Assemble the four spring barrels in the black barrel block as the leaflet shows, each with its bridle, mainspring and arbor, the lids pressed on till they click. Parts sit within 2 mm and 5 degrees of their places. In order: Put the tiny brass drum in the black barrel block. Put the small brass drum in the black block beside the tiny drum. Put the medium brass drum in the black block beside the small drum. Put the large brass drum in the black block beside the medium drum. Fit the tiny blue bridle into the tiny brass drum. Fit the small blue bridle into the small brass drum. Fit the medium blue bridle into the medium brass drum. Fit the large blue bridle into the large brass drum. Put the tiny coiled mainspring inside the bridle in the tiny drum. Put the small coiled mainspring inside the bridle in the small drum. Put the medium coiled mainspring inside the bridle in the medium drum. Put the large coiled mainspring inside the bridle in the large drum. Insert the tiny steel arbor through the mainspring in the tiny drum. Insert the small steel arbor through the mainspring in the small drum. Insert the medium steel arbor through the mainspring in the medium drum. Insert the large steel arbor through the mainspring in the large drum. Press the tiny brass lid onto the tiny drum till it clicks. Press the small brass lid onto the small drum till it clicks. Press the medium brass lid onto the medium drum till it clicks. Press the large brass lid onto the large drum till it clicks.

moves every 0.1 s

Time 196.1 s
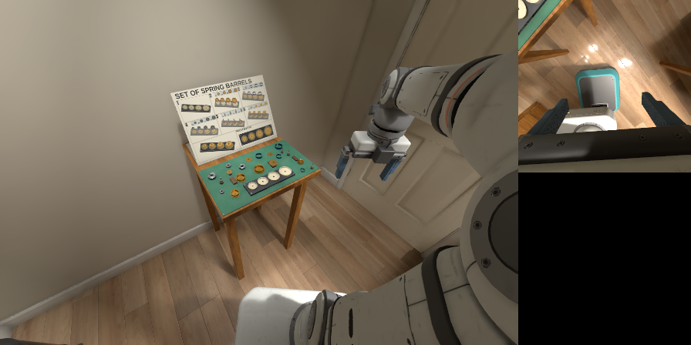C544 R569593342500600500600500493110e536516256

hold
B504500500
B514500500
B525500500
B530500500
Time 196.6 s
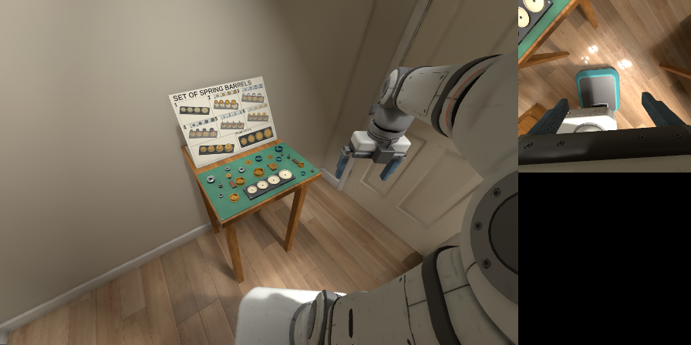C544 R569593342500600500600500493110e536516254

B527500500
B518500500
hold
hold
R500500500500499500460
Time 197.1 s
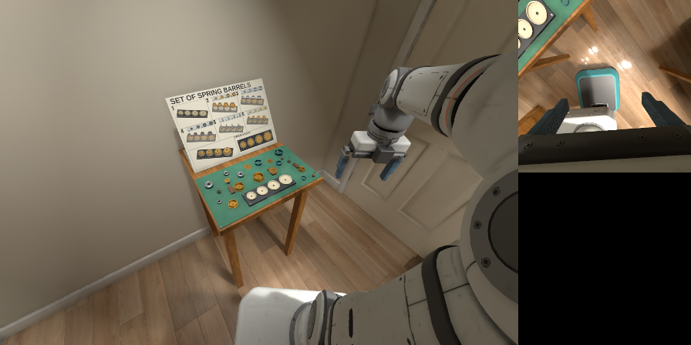C544 R569593342500600500600500493110e536516256

R498502507500496500460
R496504514500492500460
R493507522500488500500
R490509530500486500460
R488512539500485500460
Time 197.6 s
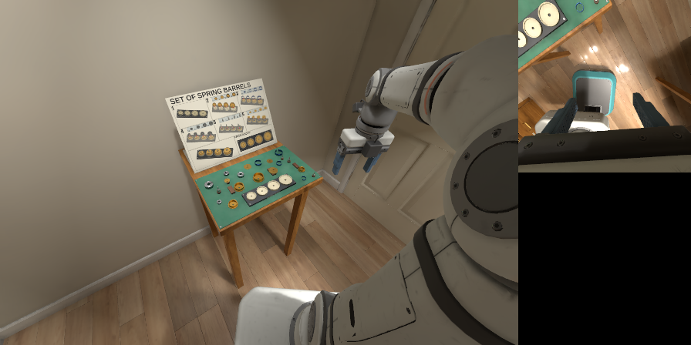C544 R565596352500600499599500511079e539516263

R486513544501485500460
R485514547501484500462
R485514547501483500500
R485515547500482500500
R486516546500482500500
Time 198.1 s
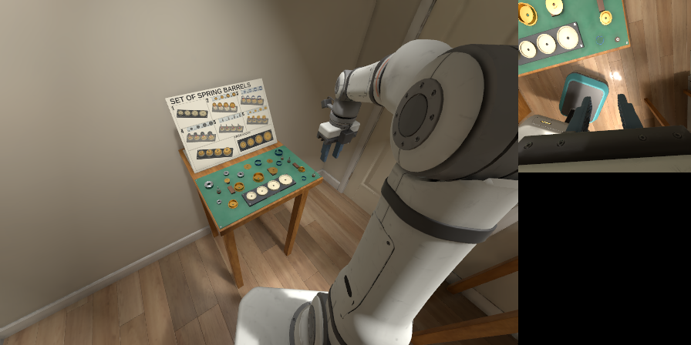C544 R558604376500600499592500540036e543519285

R486518546501482500500
R486519545501482501500
R486522544501483501500
R487525542501484500500
R489526535501485500500
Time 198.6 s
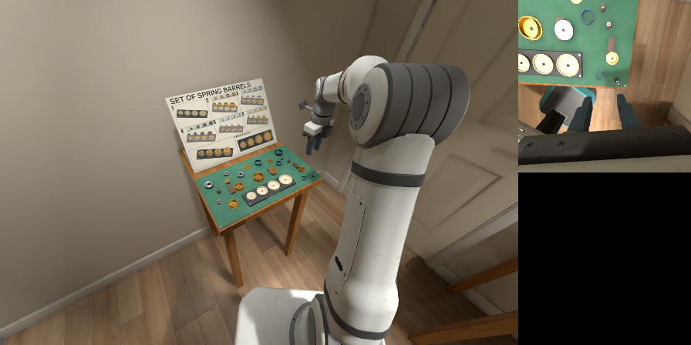C544 R551616398500600499575500566036e543527307

R491525528501486500500
R494522519501488500500
R496517512500489500500
R498511506500493500500
R499506503
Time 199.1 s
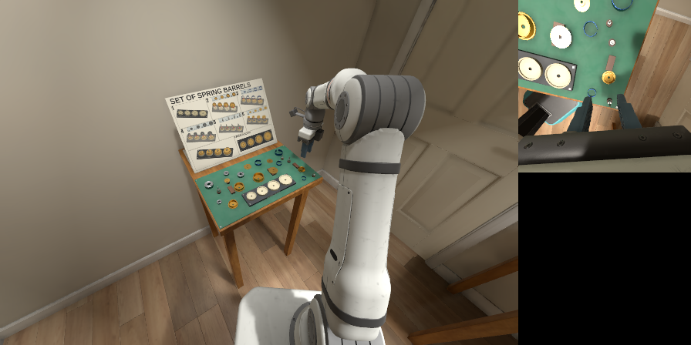C544 R548625406500600499562500578036e542533318

R500503501
hold
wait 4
R500499499
hold
hold
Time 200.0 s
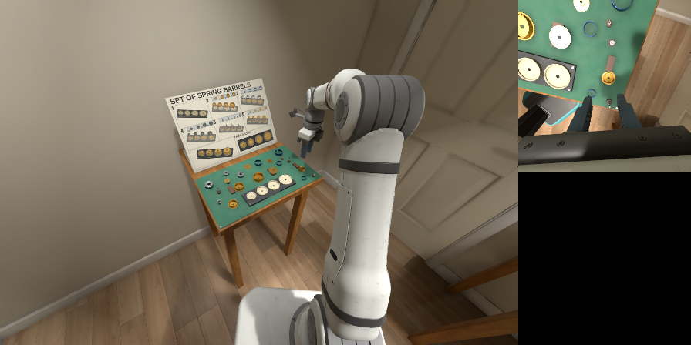C544 R548625406500600500562500578036e542533318

hold
R500511501
R501522503
R502528505
R502527505
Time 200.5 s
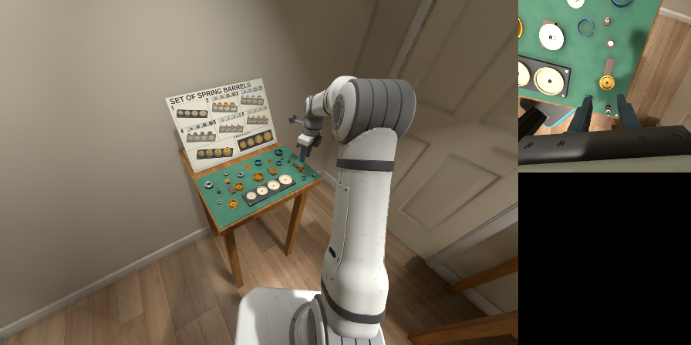C544 R549634407500600499562500578036e543535321

R501527504
R501527503501500500500
R501524502
R501520501
R500517500
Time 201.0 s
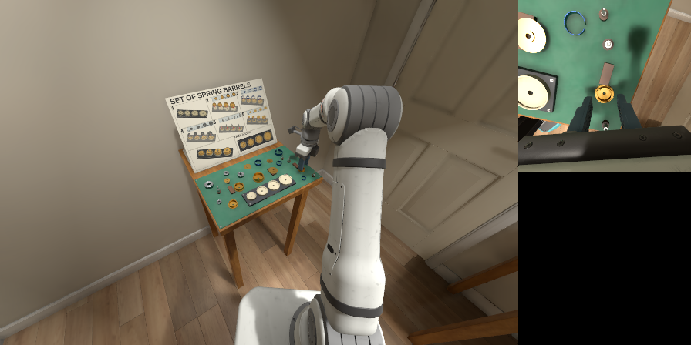C544 R549646409500600500562500578036e543540327

R500514500
R500508500
hold
R500500500
R500499500500500500487
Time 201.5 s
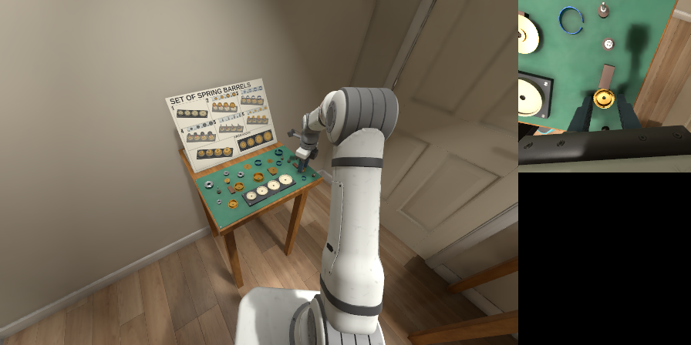C544 R549649409500600500562500578036e543541329

hold
hold
hold
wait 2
R499493499
R496487497
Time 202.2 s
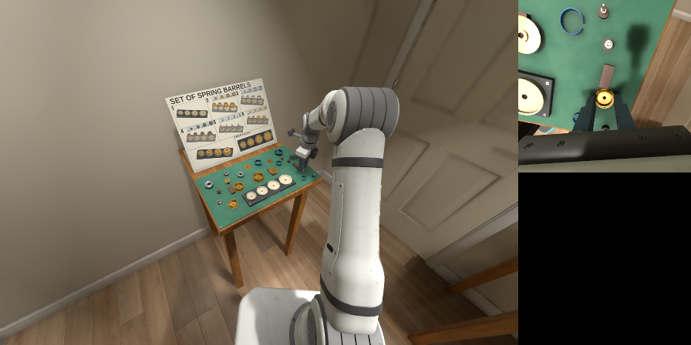C544 R549647408500600500562500578026e543541328

R487485490
R477488482
R468490476
R463493472
R460495470
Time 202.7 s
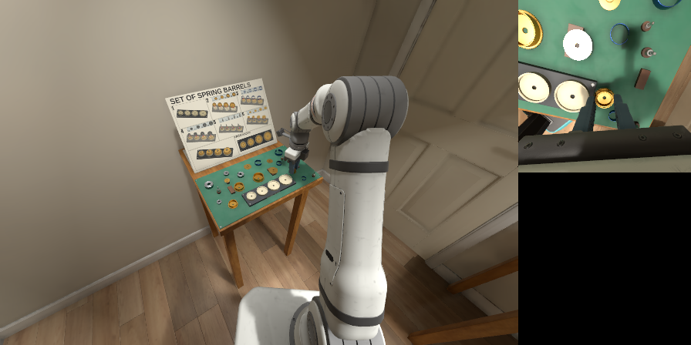C544 R535642398500600500562499578026e538534319

R459496469
R459497469
R459498470
R459499470
R459500470
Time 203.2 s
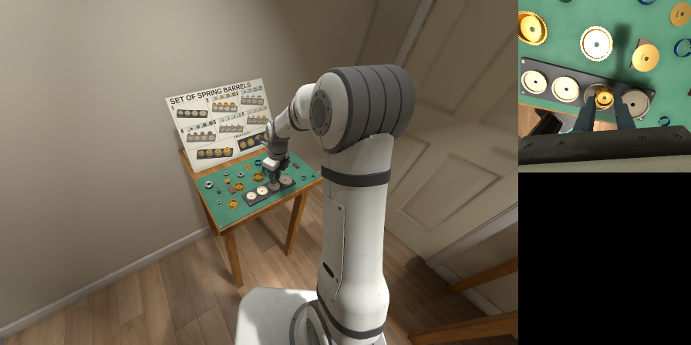C544 R513641382501600500562499578026e530527308

R459501470
R460501470
R465502474
R471502479
R480502485
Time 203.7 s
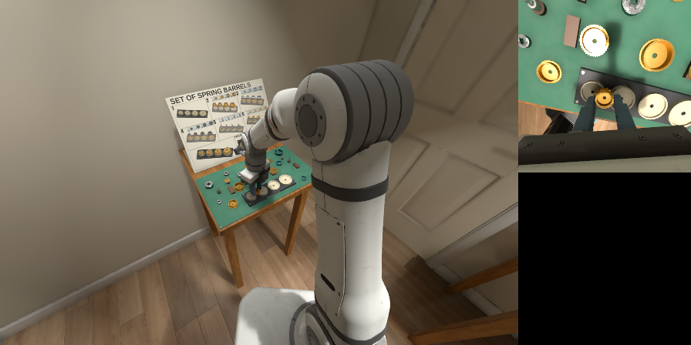C544 R496642369501600500562499578026e523525301

R487502490
R493502495500500501500
R496502498
hold
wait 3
R500501499
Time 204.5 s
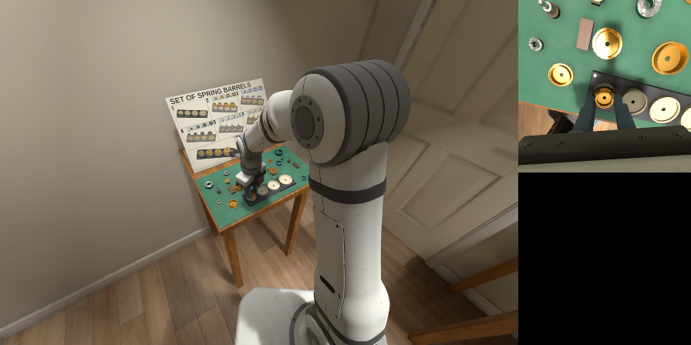C544 R493643367500600500562500578026e522525300

R500503499
R500505499
R500505500
R500504500
hold
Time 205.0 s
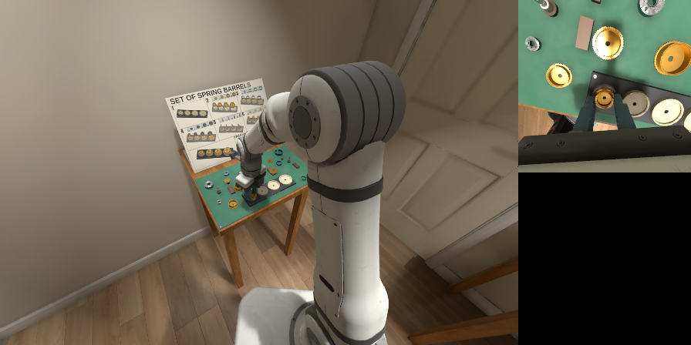C544 R493645367500600500562500578026e522525301

R500500500
hold
R500500500500500500510
R500500500500500500508
hold
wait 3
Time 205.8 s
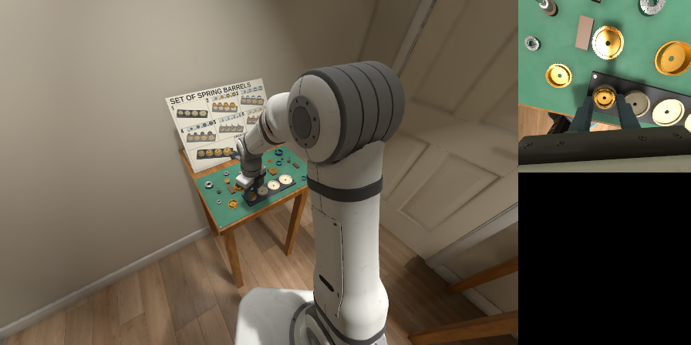C544 R493645367500600500562500578034e522525301

R498493499
R495486498500501500508
R486484494500506500500
R476487490499511500500
R467491488500516500500
